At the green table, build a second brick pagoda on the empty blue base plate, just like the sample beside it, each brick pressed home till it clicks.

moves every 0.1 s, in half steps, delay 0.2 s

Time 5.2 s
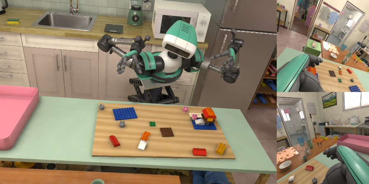C534 R509652533523563426415476454096t515488623i521606624m504606625r487607622l472604602e464659638 L629639555414546477475500597096t515512623i521394624m504394625r487393622l472396602e691693623

hold
R499494501 L500494503
R498482504e490490495 L498480504e494484502
R498468507499500499500e484472490 L497466505499500499500e491468508
R495454507e479454492 L495452507e489456515
R497450505e481446487 L498448507499500499500e486452515
R500446503499500501500e483444483 L500446503e487448512
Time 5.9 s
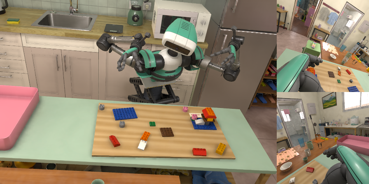C534 R508646534523562425415476454096t515488623i521606624m504606625r487607622l472604602e461654637 L628632556414546477475501597096t515512623i521394624m504394625r487393622l472396602e689686624

R501452499e484446488 L500454500e488452513
R501458499e486448491 L499460499e489456515
R500464500e488450492 L500464500e490460516
R500462500e486452491 L500462500e490460516
R500460500e487452488 L501460499e489458515
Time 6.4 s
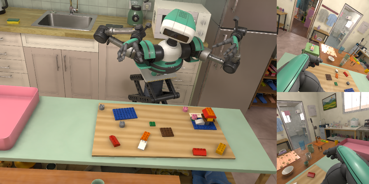C534 R508633534523562425415475454096t515488623i521606624m504606625r487607622l472604602e457640633 L628619557414546477475502597096t515512623i521394624m504394625r487393622l472396602e686673627

R500460500e487452488 L501460499e488458513
R501460499e488450489 L501462499e489458515
R501462499e489452488 L501464499e489460515
R501462499e490456485 L501464499e489460512
R501462499e490460485 L500464497e489460512
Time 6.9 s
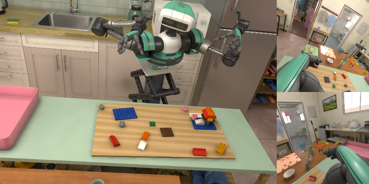C534 R508623534523562425415475454096t515488623i521606624m504606625r487607622l472604602e454629631 L628609557414546477475502597096t515512623i521394624m504394625r487393622l472396602e684663630

R501462499e490462482 L500462497e490460509
R500464497e490464480 L500464497501500501500e488462508
R502470496e491466481 L502472496e489466512
R502484496503500500500e493476483 L502486496e491478511
Re495492486 L503498497e493494504
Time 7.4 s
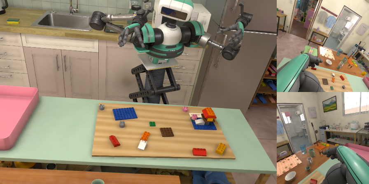C534 R508613534523562425415475454096t515488623i521606624m504606625r487607622l472604602e452618626 L629600556414546478475501597096t515512623i521394624m504394625r487393622l472396602e680652633

R501500499
hold
L500496500
hold
B500499499
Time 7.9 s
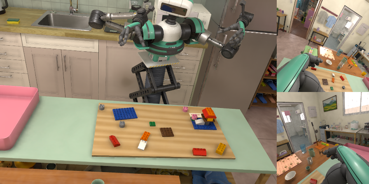C534 R509613533522563426415476454096t515488623i521606624m504606625r487607622l472604602e451615623 L629599555414546478475501597096t515512623i521394624m504394625r487393622l472396602e679650634

B503496492
B507489481
B512481468
B517474456
B520467445
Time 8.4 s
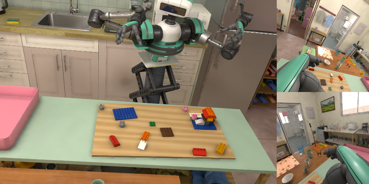C534 R500612533518563424412475459096t515488623i521606624m504606625r487607622l472604602e446615625 L621599549413545482480501598096t515512623i521394624m504394625r487393622l472396602e674650624

B523462436
B525458430
B526456426
B526455424
B526455424
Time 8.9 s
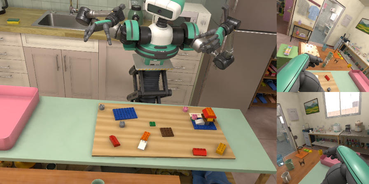C534 R459612532502563422406476478096t515488623i521606624m504606625r487607622l472604602e429615633 L581599521411546501502501600096t515512623i521394624m504394625r487393622l472396602e654650589

B525456427
B524459432
B522464439
B519470448
B515476458
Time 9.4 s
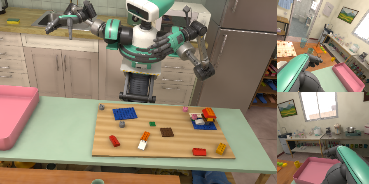C534 R405613546480563425403476506096t515488623i521606624m504606625r487607622l472604602e405615653 L519599500415546527531501595096t515512623i521394624m504394625r487393622l472396602e604650541

B511483470
B506491484
hold
hold
hold
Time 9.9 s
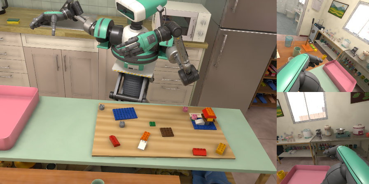C534 R389613554473563427404476515096t515488623i521606624m504606625r487607622l472604602e399615661 L498599498418546535540501592096t515512623i521394624m504394625r487393622l472396602e587650530

hold
hold
hold
hold
hold
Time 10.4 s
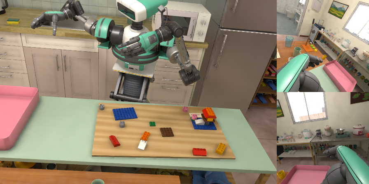C534 R390612554473563427404476515096t515488623i521606624m504606625r487607622l472604602e399615661 L499599498418546535539501592096t515512623i521394624m504394625r487393622l472396602e587650530

hold
hold
hold
Li498500500m500512501r500507501l500501500
Li496500500m500543488r500533498l502518507
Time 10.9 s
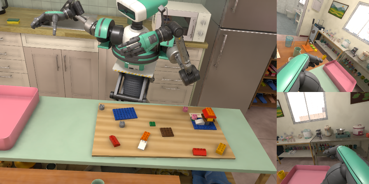C534 R390612554472563427404476515096t515488623i521606624m504606625r487607622l472604602e399615660 L499599498418546535539501592096t515512623i521394624m504394625r487393622l472396602e587650530

Li495500500m501558464r502561474l505549500
Lm502543455r502554453l507562474
Li498500500m502519466r504529453l505542454
Lm501504486r502506473
Lm500502493r500501491l501500481
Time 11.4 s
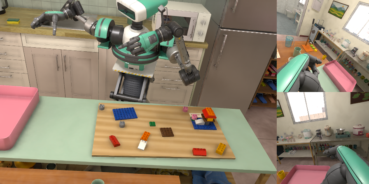C534 R390612554472563427404476515096t515488623i521606624m504606625r487607622l472604602e399615660 L499599498418546535539501592072t515512623i516396624m505454586r490458586l477457590e587650530

Lm500500495r500500494l501500493
L503504500t500495501i500505501
L506512500496498498500t500490501i500510501m500500499
L513526502492496497500t500488501i500512501
L520544504486494493500t500489499i500513495
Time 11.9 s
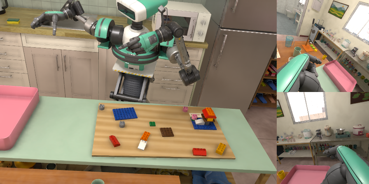C534 R390612554472563427404476515096t515488623i521606624m504606625r487607622l472604602e399615661 L500600498418546534539501592067t515509624i515398625m506456574r490460566l479461560e587650530

L528564505482490489500t500489494i500513488
L537584505480486486500t500488486i501513483
L541596507478486482500t501489484i501510488
L542596508480484480500t501491488i500503494
L541596507484484479500i500503499
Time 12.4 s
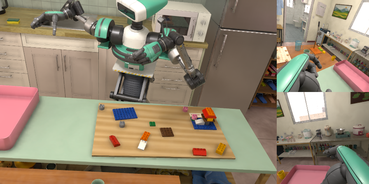C534 R390612554473563427404476515096t515488623i521606624m504606625r487607622l472604602e399615661 L507617498420557519531512594035t516488615i516421610m506456574r490460566l479461560e597659536

L541598507487484477500t500497498
L539598505490482474500i500504500
L539598505495482473500i500501500
L539598505499482472500t500499500
L538598504502482472500i500499500
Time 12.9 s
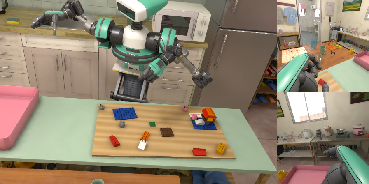C534 R390612554473563427404476515096t515488623i521606624m504606625r487607622l472604602e399615661 L519647499435576497518519597025t516481606i516427608m506456574r490460566l479461560e617667555

L538598504503484470500
L537598502505484469500
L537598502506484468500
L538598501509484468500
L537600502510484469500
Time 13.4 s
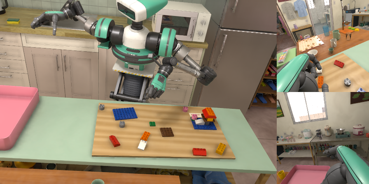C534 R390612554472563427404476515096t515488623i521606624m504606625r487607622l472604602e399615661 L529671499456589491507513599024t516480606i516426608m506456574r490460566l479461560e623666563

L535600501510484469500
L533594501512486471500
L530582500510490475500
L523568501507492481500
L514548501505494488500
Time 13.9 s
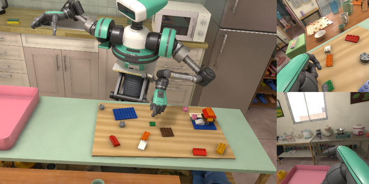C534 R390612554472563427404476515096t515488623i521606624m504606625r487607622l472604602e399615660 L540698500483598497496503600024t516480606i516426608m506456574r490460566l479461560e623670565

L508528501503496492500
L503512500e500496497
L500502500500500500500e503494497
hold
hold
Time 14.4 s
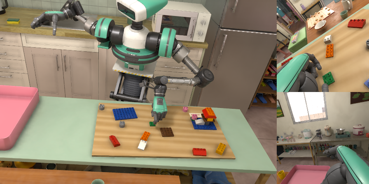C534 R390612554472563427404476515096t515488623i521606624m504606625r487607622l472604602e399615661 L543707500491600499492500600024t516480606i516426608m506456574r490460566l479461560e621672565

L501508499
L501520499
L500524497
L500524497
L500522500
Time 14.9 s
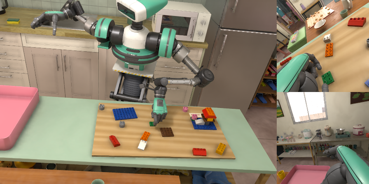C534 R390612554472563427404476515096t515488623i521606624m504606625r487607622l472604602e399615660 L543710500491600499492500600024t516480606i516426608m506456574r490460566l479461560e621672565

L500520500
L500520500
L500520500
L500512500
hold
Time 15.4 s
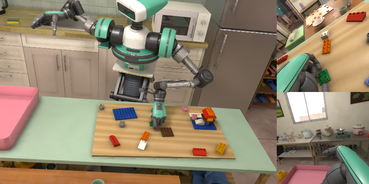C534 R390612554472563427404476515096t515488623i521606624m504606625r487607622l472604602e399615660 L543716499491600499492500600024t516480606i516426607m506456574r490460566l479461560e621674567

Li500499501
hold
Lt500498501i500502501
L501502499t500496501i500504501
L501498499
L501498499i501505500
Lt501497500i501505500
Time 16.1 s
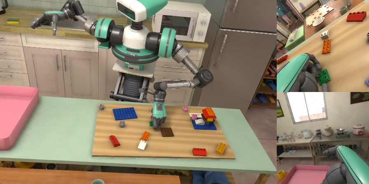C534 R390612554472563427404476515096t515488623i521606624m504606625r487607622l472604602e399615660 L543716499491600499492500600021t516479607i517428608m506456574r490460566l479461560e621674567

Li501505500
Li500502500
Lt499498498i500504498m500500499l500500499
Lt500493497i501508496m500500497r500500497l500500498
Lt500490496i502511495l501500497
Lm500500497r500500497
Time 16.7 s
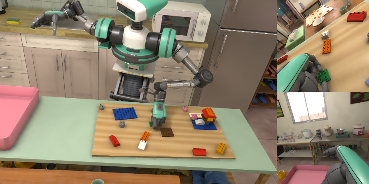C534 R390612554472563427404476515096t515488623i521606624m504606625r487607622l472604602e399615660 L544716499491600499492500600016t517476606i517433607m506457574r490460566l479461559e621674567

Lt501488496i502513495m500500497r500500497l501499497
L500496500m500500497r500500497
L500492500m500500497r500500497l500500498
L496486501m500500497r500500497l500500498
L487478506497500500500
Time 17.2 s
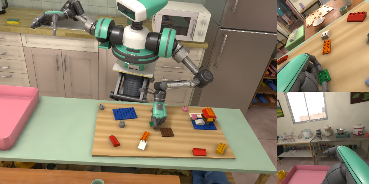C534 R390612554472563427404476515096t515488623i521606624m504606625r487607622l472604602e399615660 L544715499491600499492500600015t517475607i517433608m506456568r490460560l479460555e621674567

L469472517491498502500m500500497r500499498l500499498
L452470524488494505500
L433470533487492506500
L418472537485492508500m500499498r499499499l500499499
L411480541490492509500e428548476
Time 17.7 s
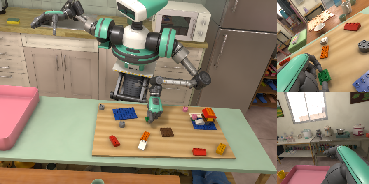C534 R390612554472563427404476515096t515488623i521606624m504606625r487607622l472604602e399615660 L533708504488599491488507599015t517475607i517433608m506456564r491460558l479460552e615680564

L410484540494492508500e418544474
L410488540500492506500r500499499l500499499e405542474
L410494540505492503500e395538475
L408500538511490498500e385528476
L411504536516492494500r500498499e384518480
